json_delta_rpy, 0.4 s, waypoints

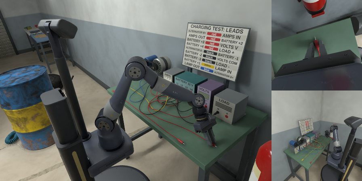R 423 -432 19, 0 -50 -87, -100 -2 1, 19. Base. Camera -215 -815 723, 45 75 -48, 82 -56 -10

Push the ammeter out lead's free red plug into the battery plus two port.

{"arm": {"position": {"x": 0.2, "y": 0.4, "z": -5.1}, "rotation": {"roll": -0.1, "pitch": 0.0, "yaw": -0.2}, "grip": 0.00}}
